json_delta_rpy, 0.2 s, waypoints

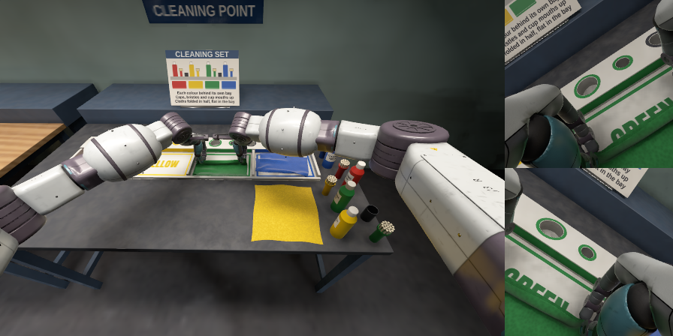R 828 53 52, -10 0 -100, 100 0 -10, 0, tips 22 52 151, 30 71 154, 6 69 153. L 827 241 52, -10 0 -100, -100 0 10, 0, tips 22 -51 152, 30 -70 154, 6 -69 153. Base. Head 0 46. Camera 201 0 634, 70 0 -72, 0 -100 0

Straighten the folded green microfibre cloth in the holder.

{"right": {"position": {"x": 4.0, "y": 0.0, "z": -4.0}, "thumb": {"thumb_x": 1.2, "thumb_y": 12.6, "thumb_z": -5.0}, "index": {"index_x": -0.5, "index_y": -10.7, "index_z": -3.9}, "middle": {"middle_x": 0.2, "middle_y": -2.8, "middle_z": -1.2}}, "left": {"position": {"x": 3.8, "y": -1.0, "z": -4.0}, "rotation": {"roll": 0.0, "pitch": 0.5, "yaw": 0.0}, "thumb": {"thumb_x": 1.7, "thumb_y": -14.9, "thumb_z": -6.0}, "index": {"index_x": -0.8, "index_y": 12.7, "index_z": -5.0}, "middle": {"middle_x": 0.2, "middle_y": 3.9, "middle_z": -1.8}}, "base": {"forward": -0.1, "left": 0.1, "turn_left": 0.0}, "head": {"pan": 0.1, "tilt": 0.0}}
